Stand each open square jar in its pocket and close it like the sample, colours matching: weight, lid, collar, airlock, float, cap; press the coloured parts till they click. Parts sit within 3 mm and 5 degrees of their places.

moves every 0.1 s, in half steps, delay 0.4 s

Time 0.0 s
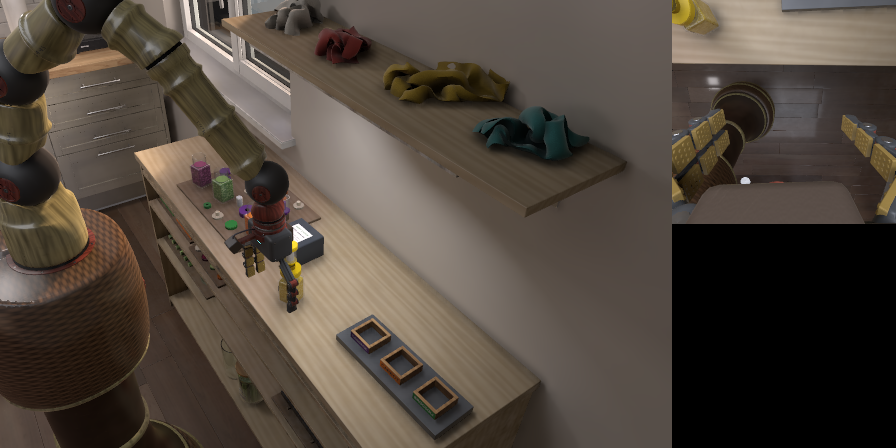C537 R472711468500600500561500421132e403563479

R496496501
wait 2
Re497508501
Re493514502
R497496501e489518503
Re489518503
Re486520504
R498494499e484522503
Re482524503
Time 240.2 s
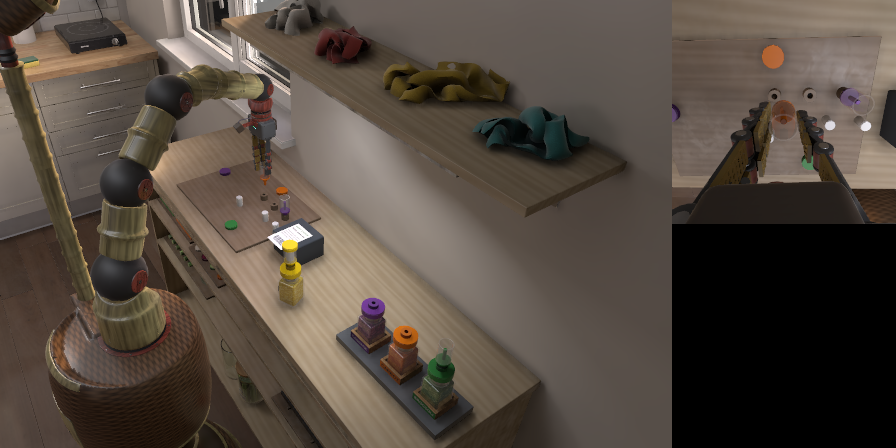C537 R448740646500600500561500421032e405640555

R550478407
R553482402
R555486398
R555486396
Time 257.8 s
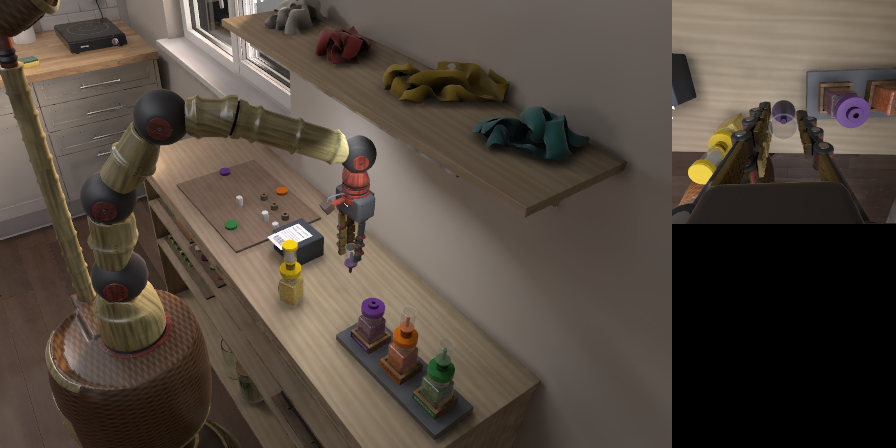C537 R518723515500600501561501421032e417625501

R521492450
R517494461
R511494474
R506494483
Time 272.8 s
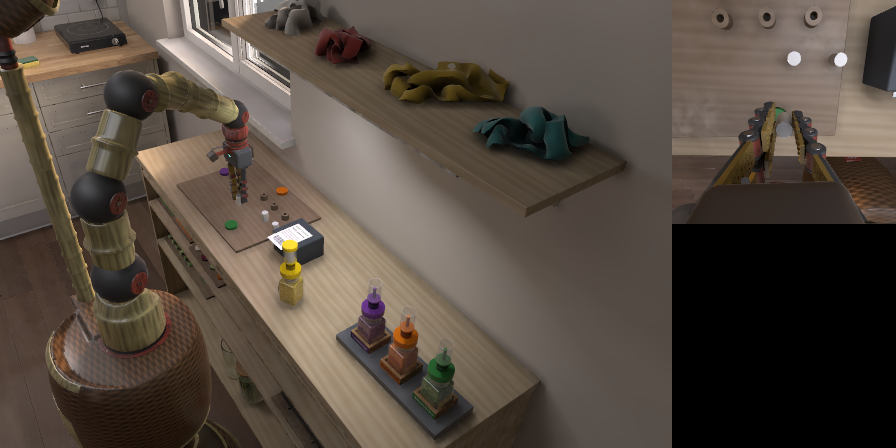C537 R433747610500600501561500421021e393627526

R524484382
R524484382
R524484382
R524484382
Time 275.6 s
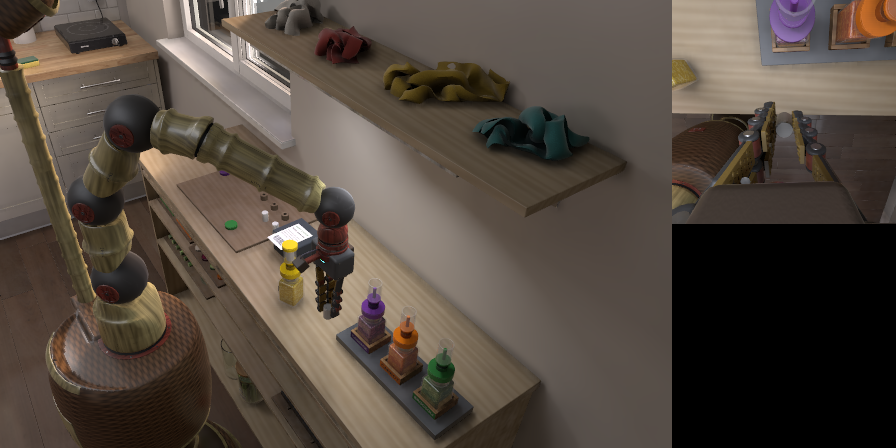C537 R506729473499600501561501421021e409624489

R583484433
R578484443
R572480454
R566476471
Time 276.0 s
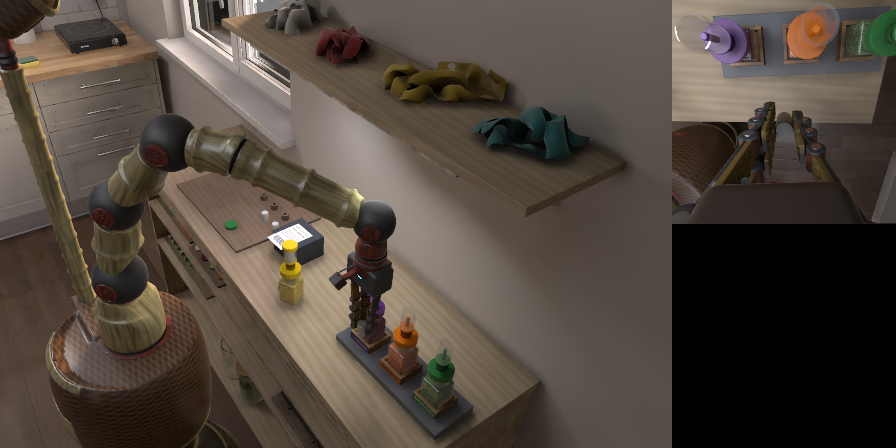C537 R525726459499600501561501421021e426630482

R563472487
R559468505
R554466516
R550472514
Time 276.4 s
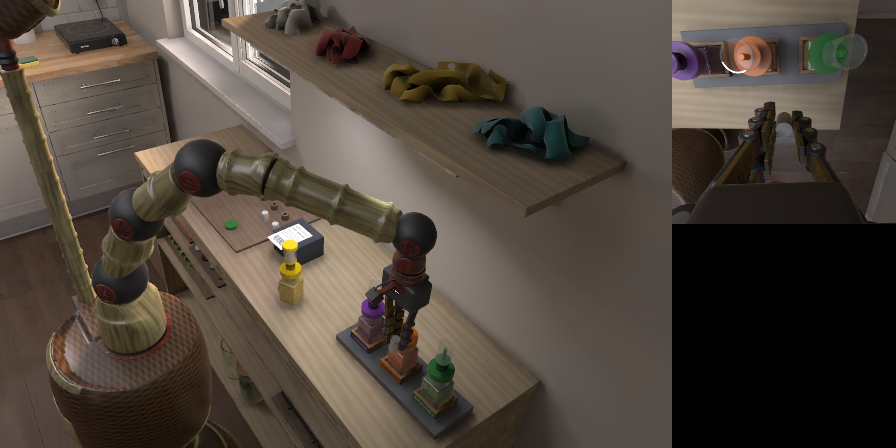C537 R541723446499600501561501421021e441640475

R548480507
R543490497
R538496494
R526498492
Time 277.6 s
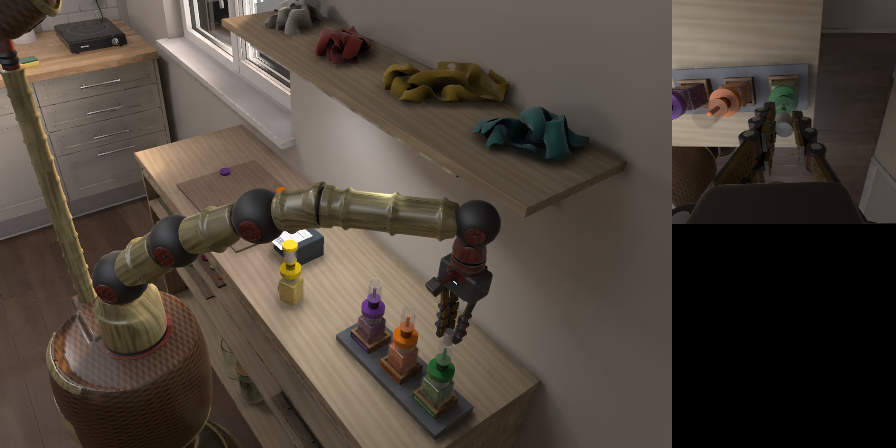C537 R566715445500600500561500420021e466662471

R492496504
hold
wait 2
R496506501
R497512503
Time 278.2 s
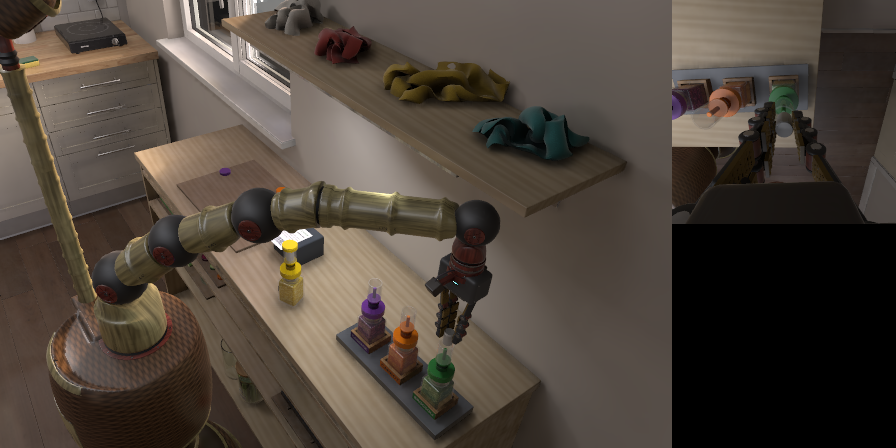C537 R566715445500600500561500420021e465661472

R497516503
R497512501
R496508501
R494502500500498500511
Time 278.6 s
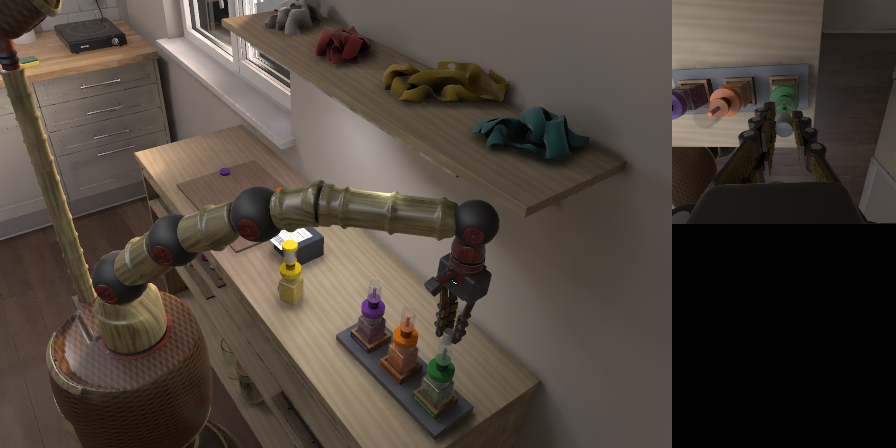C537 R566716446500600500561500420021e465661472

hold
R496498501
hold
hold
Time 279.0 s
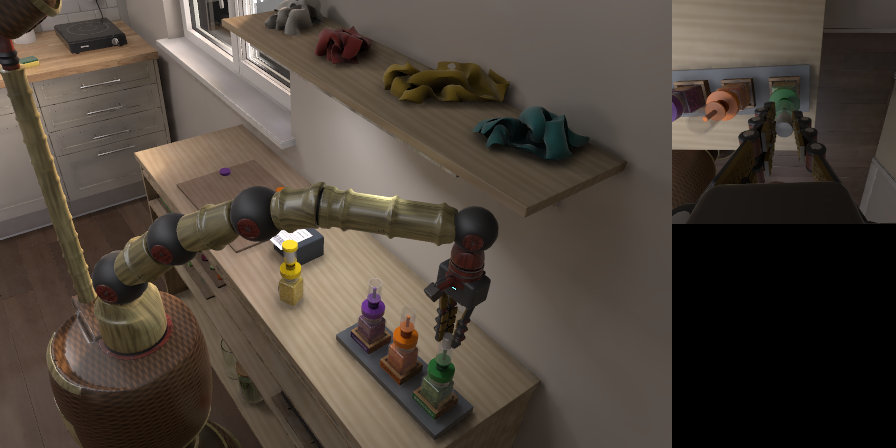C537 R566719446500600500561500420021e465661472

hold
hold
hold
hold
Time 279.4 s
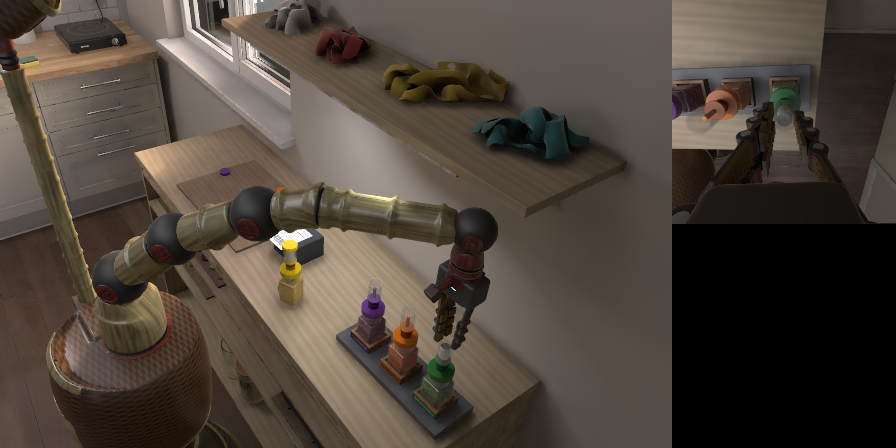C537 R566720446499600500561501421028e465661472

hold
hold
hold
R492488504
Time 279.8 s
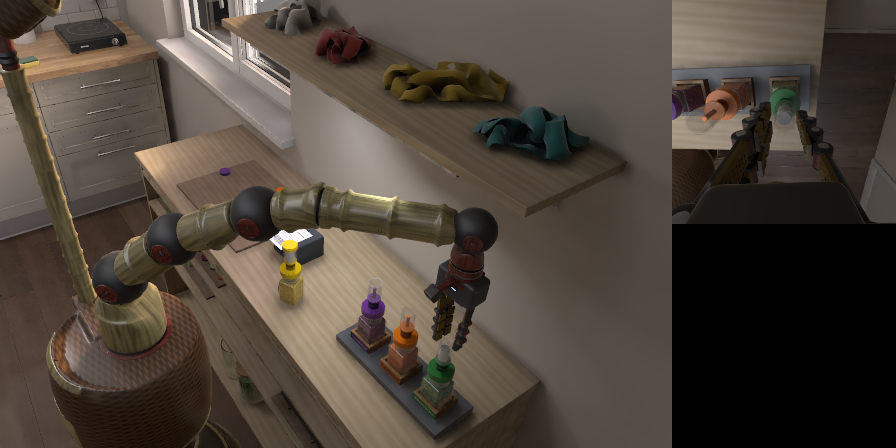C537 R566720446499600500561501421032e465661472

R487480513501500498506
R477478530
R463482549
R450486568
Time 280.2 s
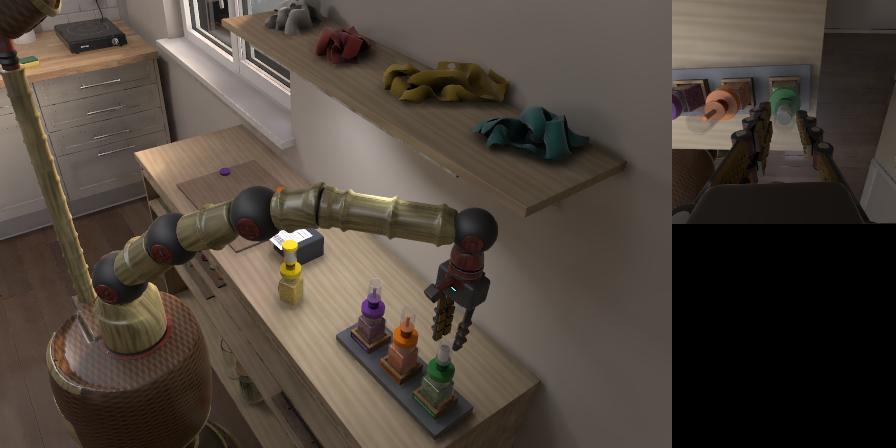C537 R566720446499600500561501421032e465661472

R443490582
R440494587
R440496586
R441496582
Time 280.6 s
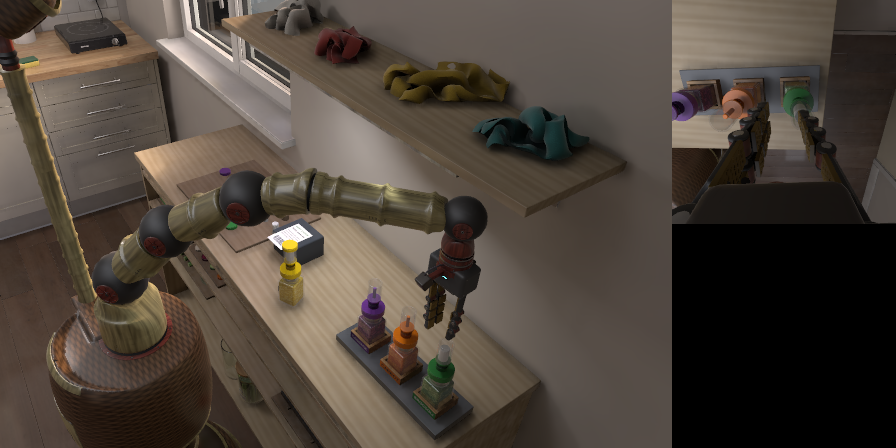C537 R561717453500600501561500421038e459654475

R443496582
R443496582499502502500
R444496580
R445496579
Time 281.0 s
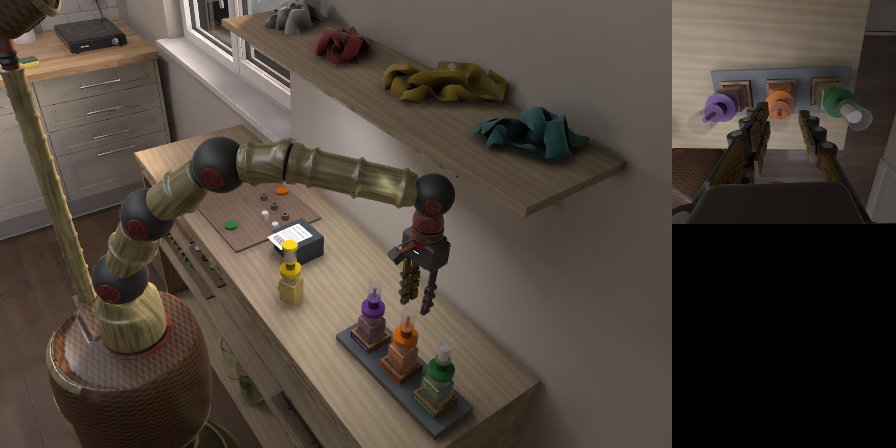C537 R550716470501600500561500421038e446641484

R445498577
R445496577
R447498577
R447498577
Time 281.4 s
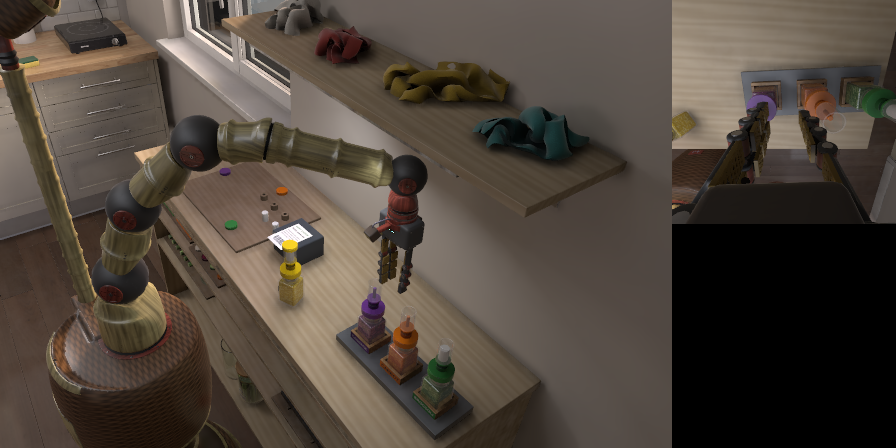C537 R539716487500600499561499421038e435634491

R447498577
R445498579
R441502582
R440504586
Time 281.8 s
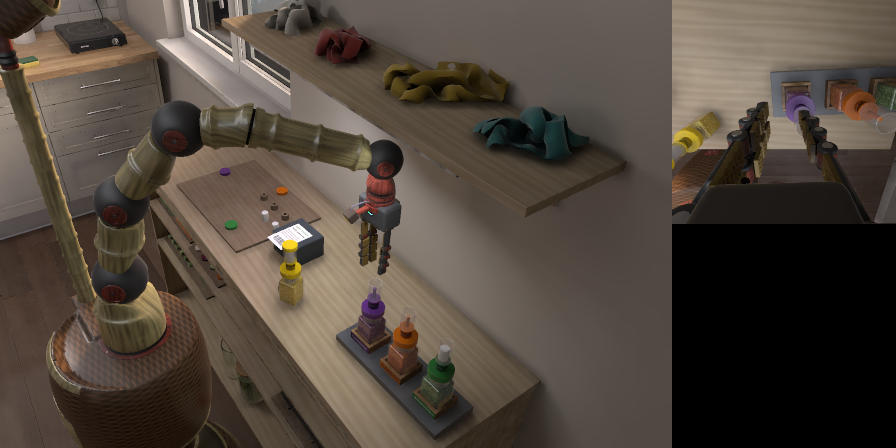C537 R528717502500600499561499421038e426629497

R440504587
R436506593
R433510596
R432512598
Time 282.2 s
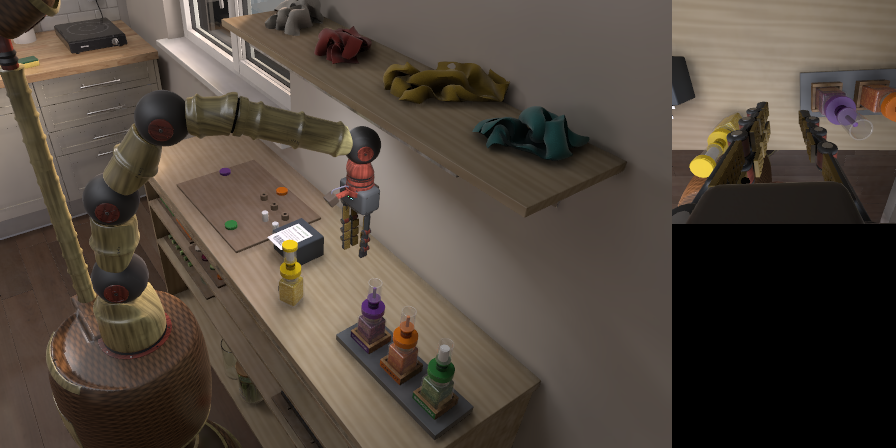C537 R518717519500600499561499421038e417626501

R433514596
R435516596
R435518596
R435520596
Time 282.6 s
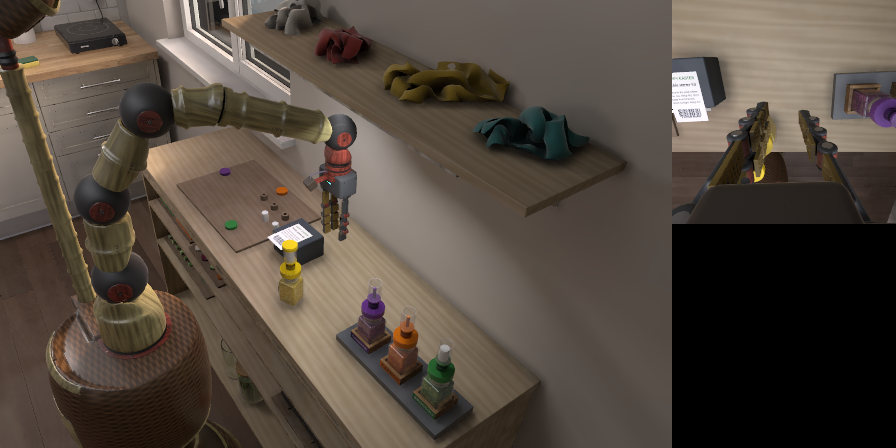C537 R505720538501600499561499421038e409624505

R435520596
R435522594
R435522594
R435524594
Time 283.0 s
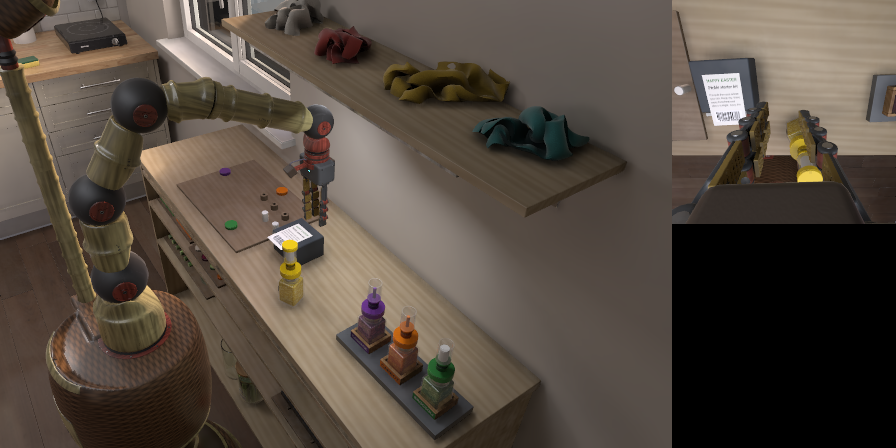C537 R492724558501600499561499421038e404623509

R437524595
R438524593
R438524593
R439526589
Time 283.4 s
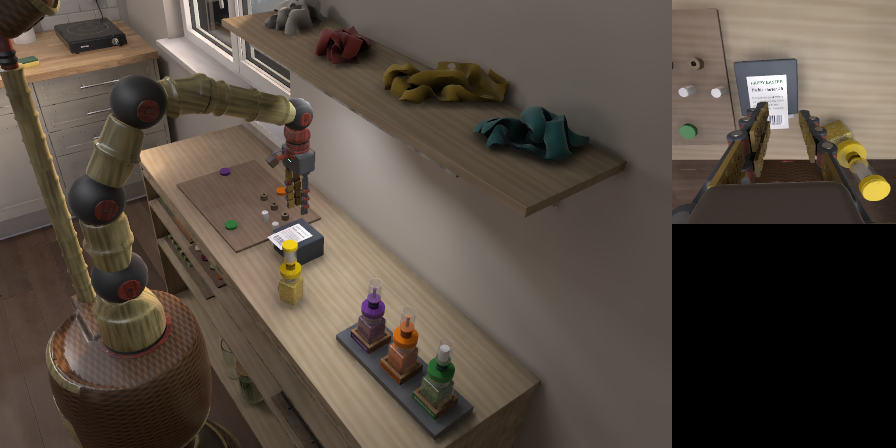C537 R479729577501600499561499421038e402624514

R443528584
R450532576
R455536567
R462542557
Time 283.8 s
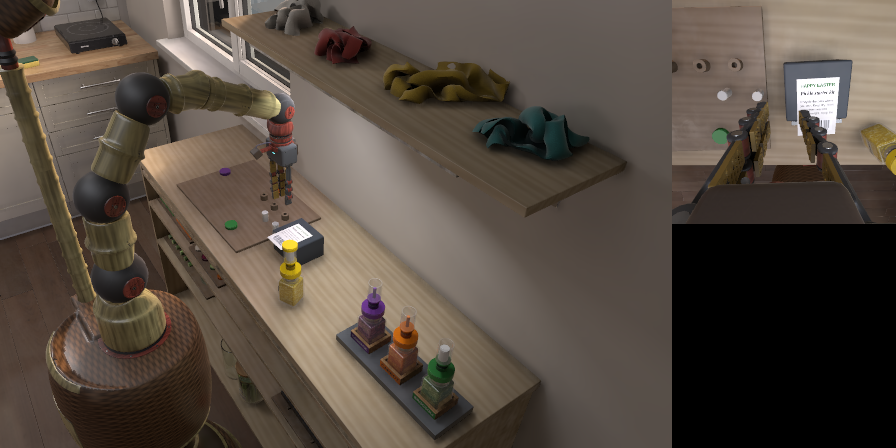C537 R466734597501600499561499421038e401626522

R467544548
R475550538
R480552529
R487548519
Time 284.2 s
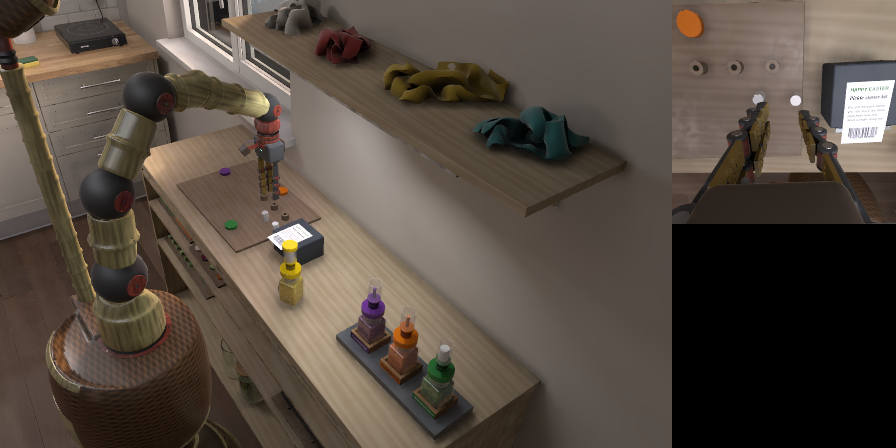C537 R455742612501600499561499421038e402629531

R492538510
R497526501502500501500
R499516497
hold
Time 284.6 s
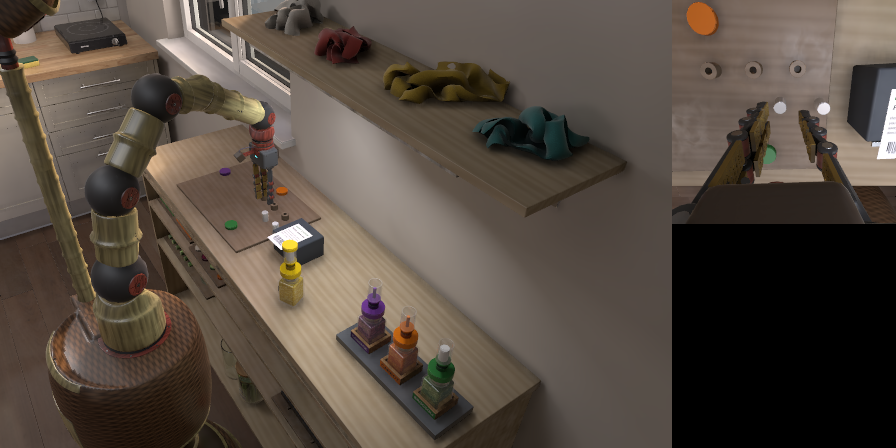C537 R450752620501600499561499421038e403633539

R499500497
hold
hold
hold
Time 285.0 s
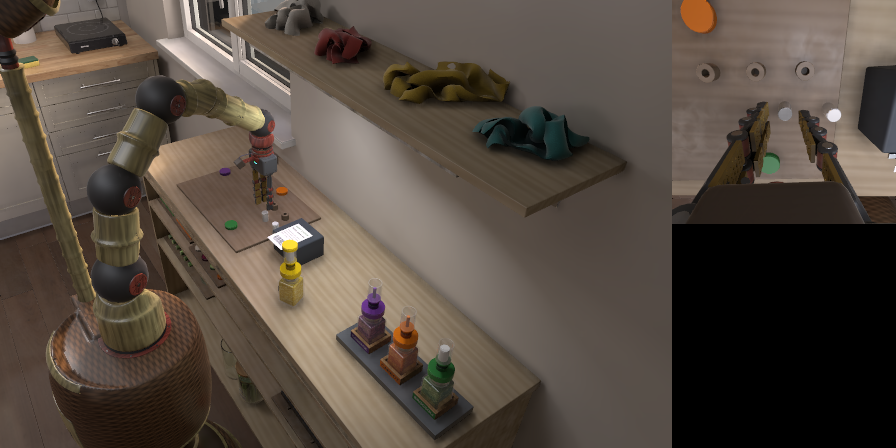C537 R450758621500600500561500421038e404635542

R501496496
R504496495
hold
R502496494
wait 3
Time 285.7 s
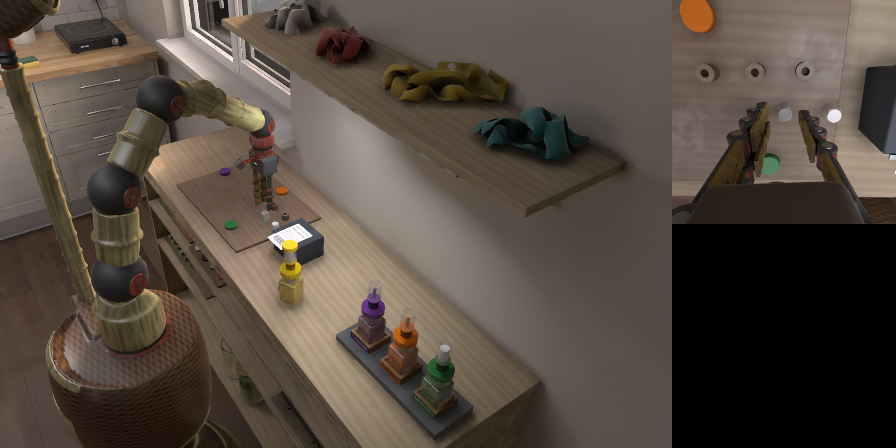C537 R450758621500600500561500421038e404635542

R501508498
R500518500
R501530498
R500534500
R499532497
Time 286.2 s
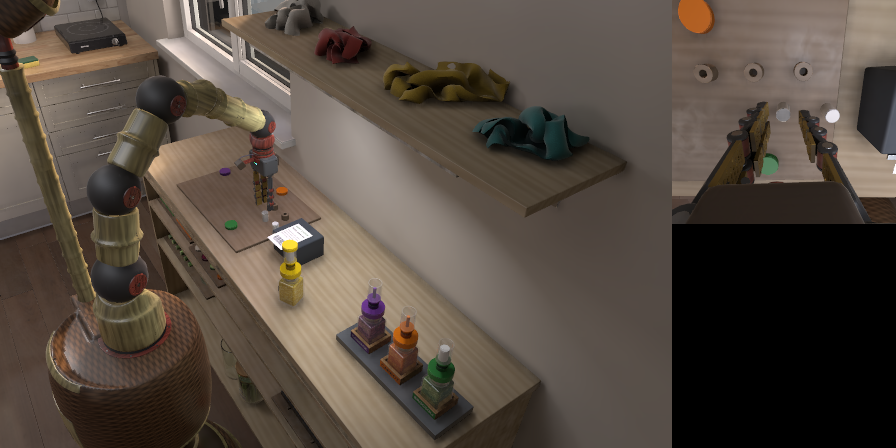C537 R450758621500600500561500421038e405635542

R499524497500500500482
R499514496
R499510496
hold
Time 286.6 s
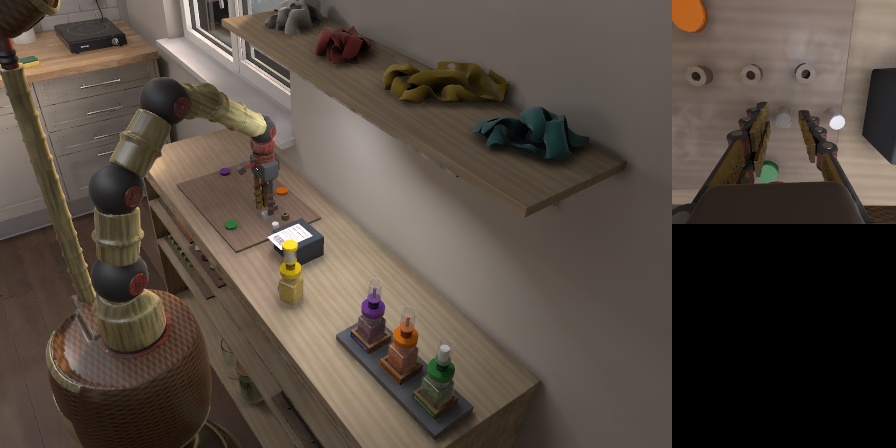C537 R451764621500600500561500421038e406637544

hold
R501496498
hold
hold
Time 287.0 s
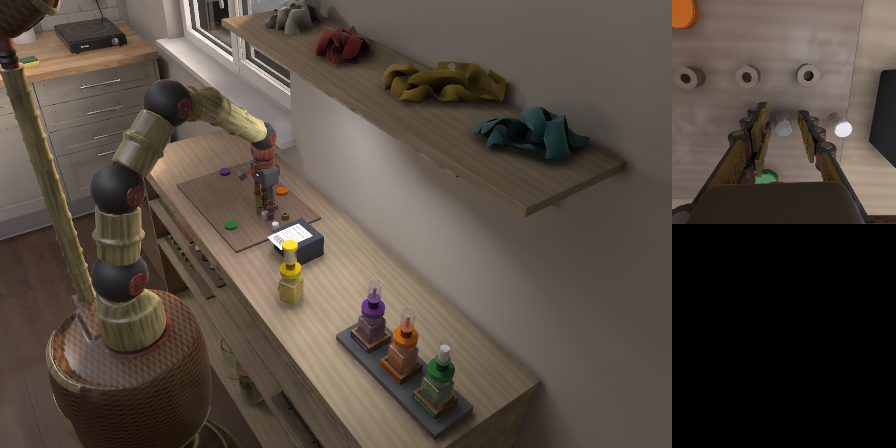C537 R450768621500600500561500421033e407639546

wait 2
R499480497
R501462496
R506442494
R511434487
R521434482
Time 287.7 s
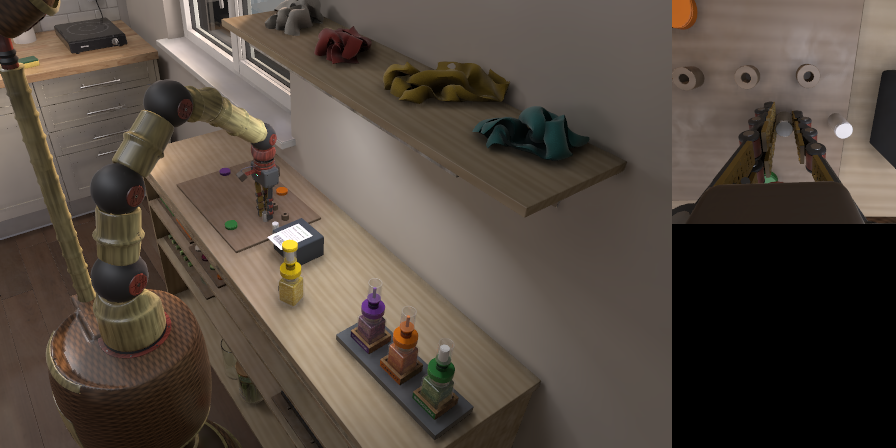C537 R450769621500600500561500421020e407639546

R530442474
R538452468
R546458463
R555468455
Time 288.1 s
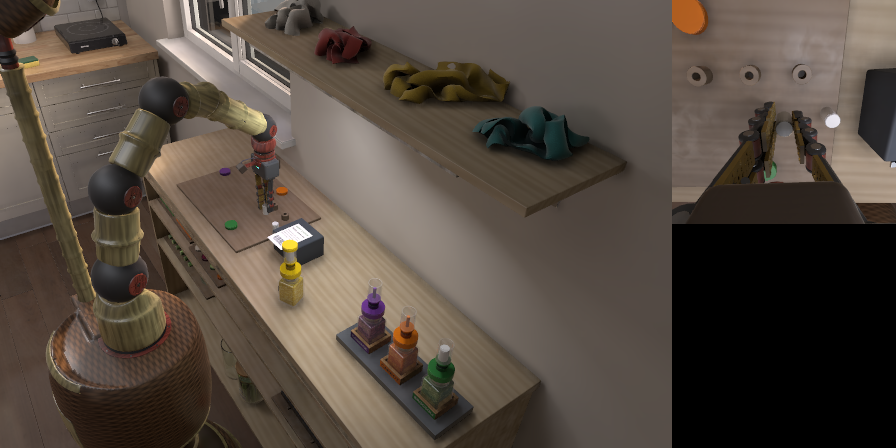C537 R452759620500600500561500421020e405636542

R562476447
R566480435
R564480426
R562478415
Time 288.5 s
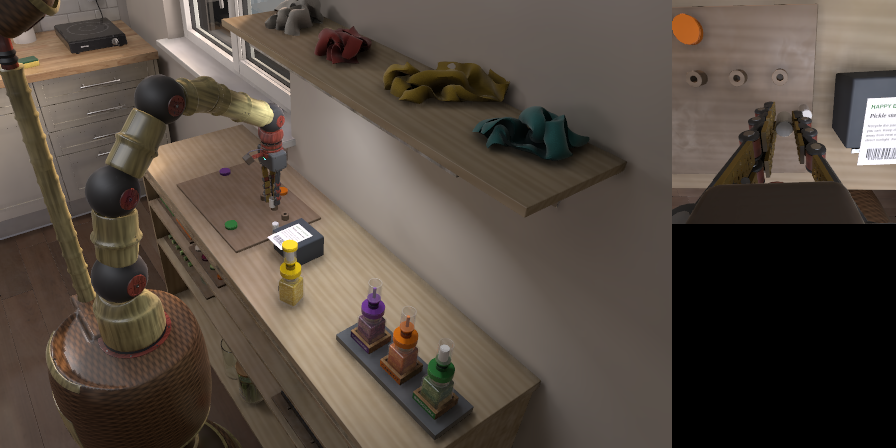C537 R459750614500600500561500421020e406633536

R559480406
R557478399
R552478395
R546478391
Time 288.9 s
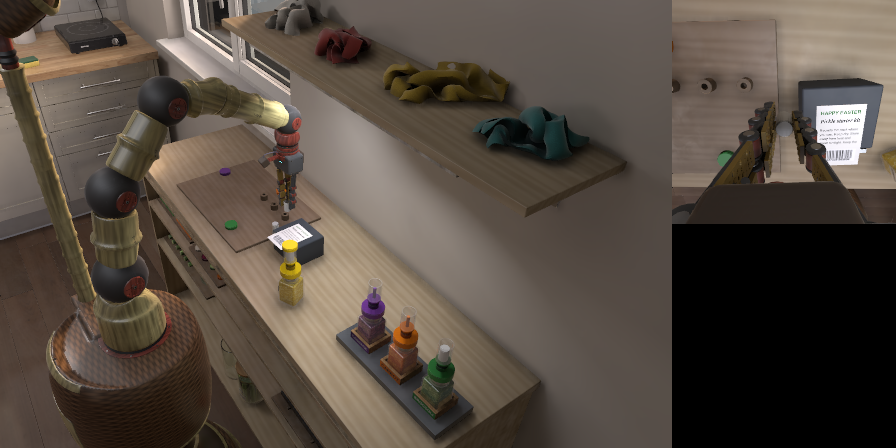C537 R472746602500600500561500421020e409631531

R543478388
R541478387
R538478386
R536480385
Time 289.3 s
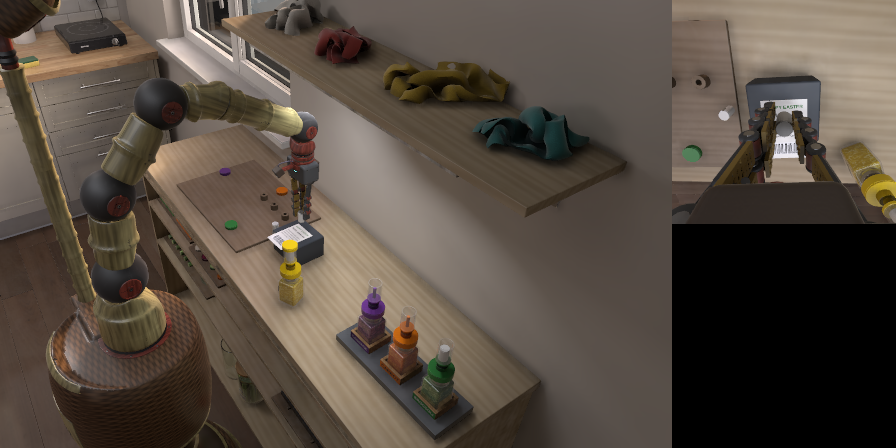C537 R484742583500600500561501421020e410628522

R536478385
R536480385
R535478387
R535478387
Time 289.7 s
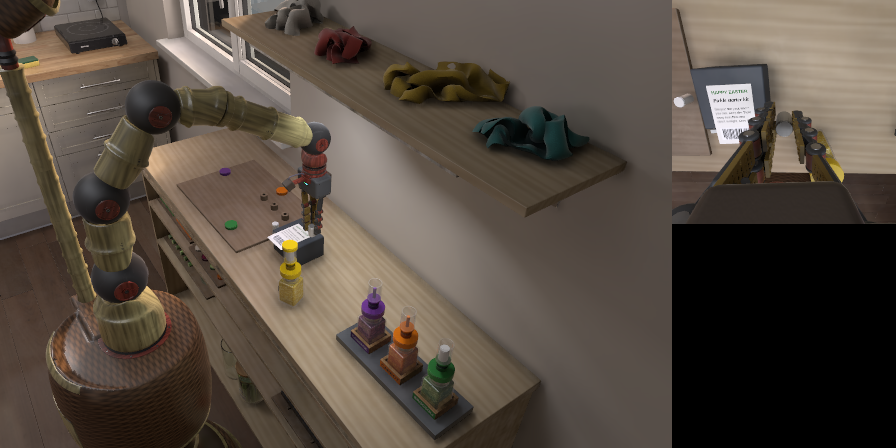C537 R492738561500600500561501421020e409626513

R535478387499500497500
R535478387
R535478387
R535478387
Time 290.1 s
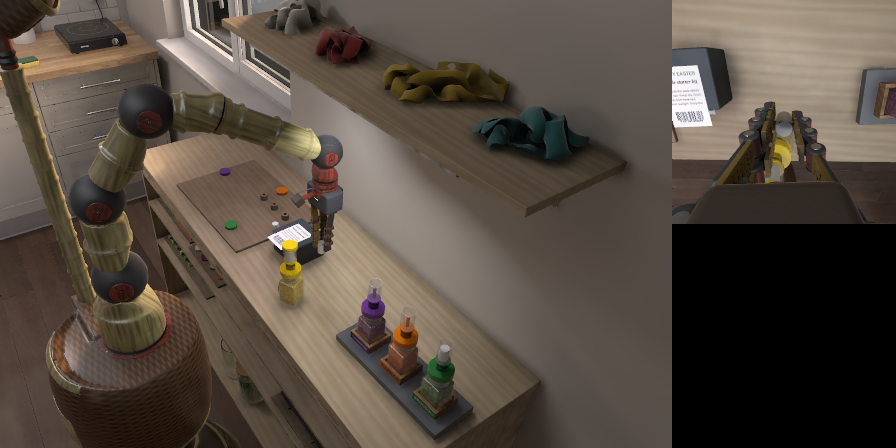C537 R499734538499600501561501421020e408625505

R535478387
R535478387
R535478387
R534478391
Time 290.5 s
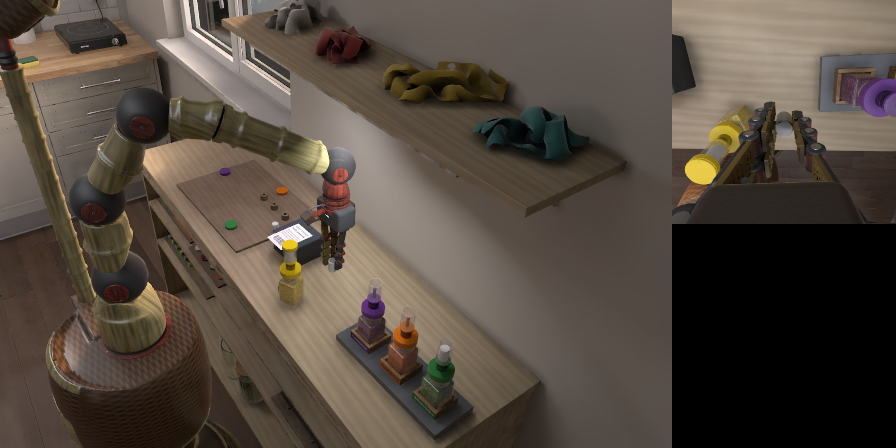C537 R507730515500600501561501421020e409624500

R532480397
R530482409
R528482421
R531480437
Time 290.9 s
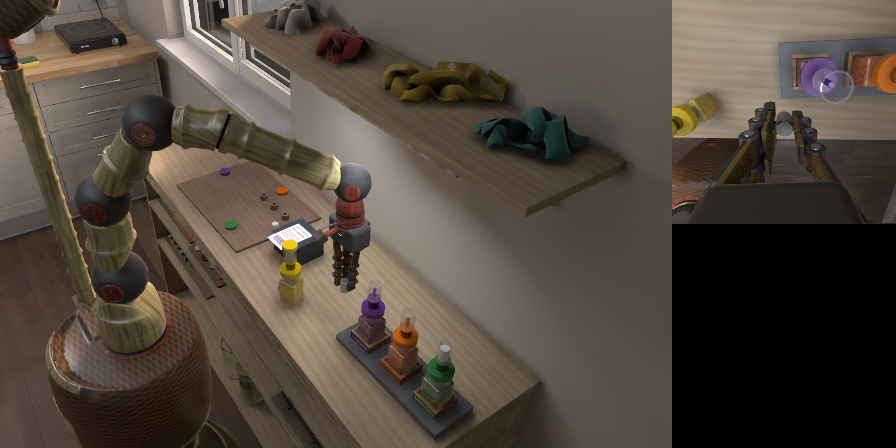C537 R514726492500600501561501421020e414625494

R535478451
R541478471
R548476488
R555474512
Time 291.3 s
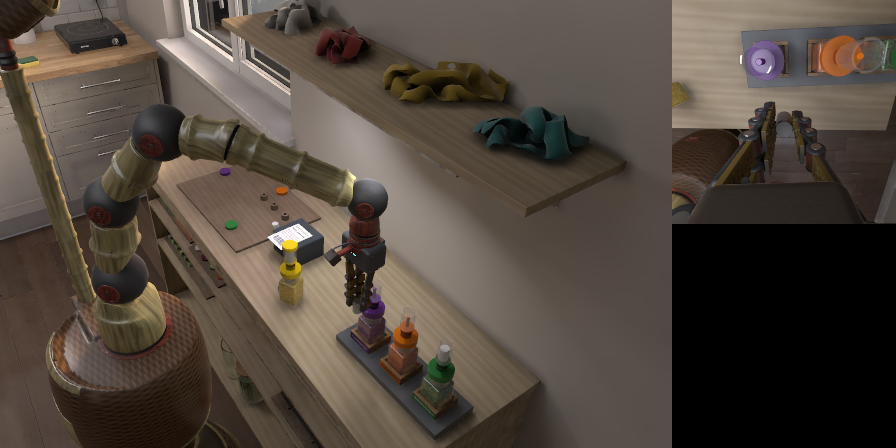C537 R521723473500600501561501421020e420627488

R559472526
R558478523
R554484514
R549490499
